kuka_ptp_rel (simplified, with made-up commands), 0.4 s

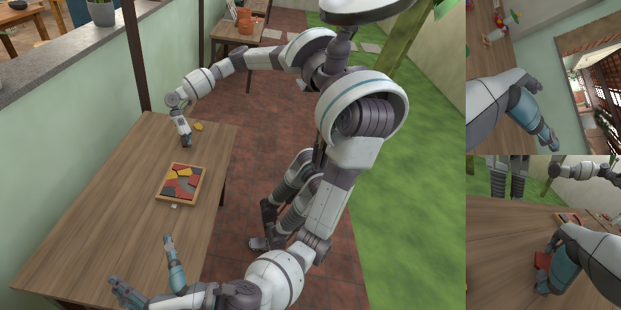R joints 59 58 -76 84 112 -70 -99, 546 -341 7, -2 2 -100, -36 93 2, 26, tips 25 26 134, 25 89 135, 9 54 83. L joints 12 15 40 111 76 -62 57, 607 476 347, 59 -80 13, -80 -54 26, 119, tips 21 13 152, 30 -130 154, 6 -130 154. Torso joints 561. Base. Camera 474 748 949, -14 -72 -68, -99 11 9

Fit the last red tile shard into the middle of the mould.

R: PTP_REL {A1 1.17, A2 0.52, A3 -0.84, A4 0.70, A5 0.55, A6 -0.06, A7 0.41}
R: GRIP(11.0)
R: SET_middle({middle_x 0.0, middle_y 1.1, middle_z -2.2})
